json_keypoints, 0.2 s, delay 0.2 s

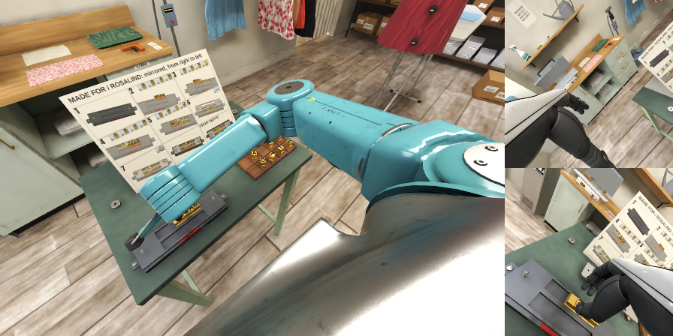R 412 -20 64, -3 0 -100, 100 7 -3, 23, tips 15 28 124, 24 66 125, 7 65 125. L 504 353 420, 0 0 -100, -100 0 0, 96, tips 15 12 123, 21 -106 124, 4 -106 125. Base. Head -38 52. Camera 119 -46 519, 49 -38 -79, -61 -79 0
{"right": {"points": [416.2, -19.5, 183.5, 390.9, -20.9, 64.3, 433.3, -18.1, 62.8], "thumb": [14.8, 28.0, 124.4], "index": [24.0, 65.6, 125.2], "middle": [6.6, 65.4, 125.3]}, "left": {"points": [503.6, 352.9, 539.6, 445.6, 352.8, 419.6, 561.6, 352.8, 419.6], "thumb": [15.2, 12.0, 123.1], "index": [21.2, -105.7, 124.2], "middle": [4.1, -106.2, 125.3]}, "base": [0.0, 0.0, 0.000], "head": [-0.660, 0.906]}

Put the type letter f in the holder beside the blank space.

{"right": {"points": [439.3, -104.8, 187.2, 413.9, -97.3, 67.9, 457.8, -110.4, 66.5], "thumb": [14.9, 26.4, 124.4], "index": [24.0, 67.1, 125.2], "middle": [6.6, 66.8, 125.3]}, "left": {"points": [503.6, 352.8, 539.8, 445.5, 352.7, 419.8, 561.5, 352.8, 419.8]}, "base": [-0.1, -0.1, 0.000], "head": [-0.658, 0.905]}
